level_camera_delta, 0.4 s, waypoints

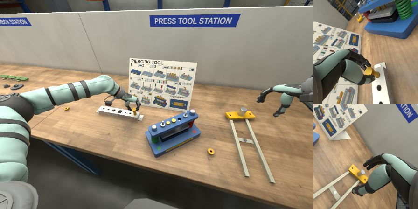R 404 295 291, 0 100 0, -2 0 100, 61, tips 12 3 104, 20 76 106, 5 76 106. L -144 445 441, 0 100 0, -98 0 -22, 20, tips 13 -22 105, 20 -55 106, 5 -55 105. Base. Camera 516, -2 68 73, 100 3 0

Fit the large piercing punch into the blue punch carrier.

R500500500500500500499t500499500i500500500m500500500 L500500500500500500483t501489497i499505498m500504498 B500500500
